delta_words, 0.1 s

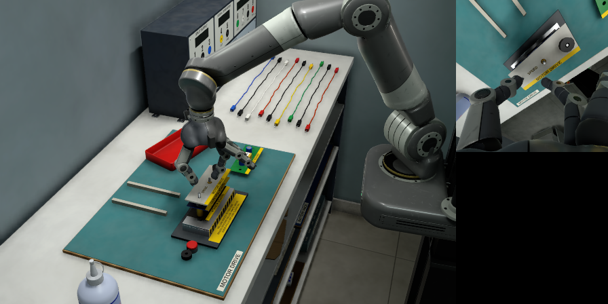R -70 811 1117, 0 100 0, 91 0 42, 37, tips 0 -31 176, 30 125 157, 0 29 178, -30 124 157. Base. Camera 992, -1 55 83, 100 1 0

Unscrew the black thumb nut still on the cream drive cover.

R right 9 away 26 tipaway 1 cw 26 open 1t500500500i500500500m500500500r500500500 B500500500
